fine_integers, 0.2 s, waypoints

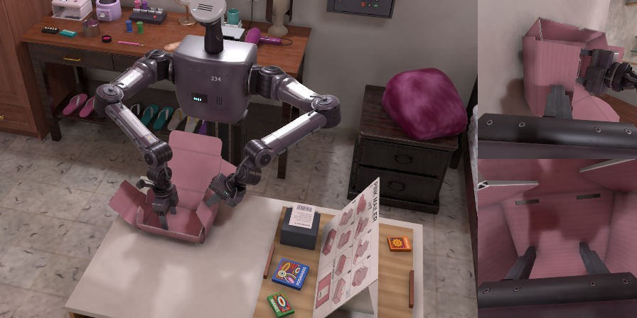R 519 -29 15, 0 9 -100, -100 0 0, 70. L 512 124 130, 0 -64 -77, -1 -77 64, 0. Base. Camera 1827 581 1450, -75 -20 -63, -27 96 1
51874,-2883,1548,-21679,21768,1022,6974,51198,12353,12958,24447,-136,2,0,0,0,0

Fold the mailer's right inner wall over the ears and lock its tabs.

51951,-2811,281,-21660,21698,1086,6924,51371,14565,12674,24487,-125,9,18,-3,10,5
